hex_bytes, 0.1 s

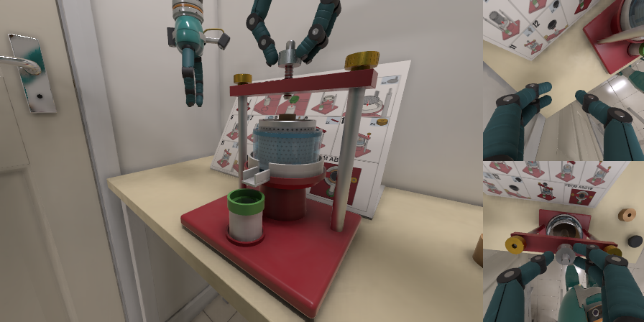R 63 -79 278, 0 100 -1, 84 -1 -54, 28, tips 0 -23 145, 12 23 147, -12 22 147. L -107 -28 431, -1 100 -1, 13 -1 -99, 35, tips 0 27 146, 12 -26 147, -12 -26 147. Base. Head 34 15. Camera 174, 0 26 97, 100 0 0

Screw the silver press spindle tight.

8007FF80480180274DC34800800800800800800800800800800800800800800800B85800800800800800800800800800800800800800800
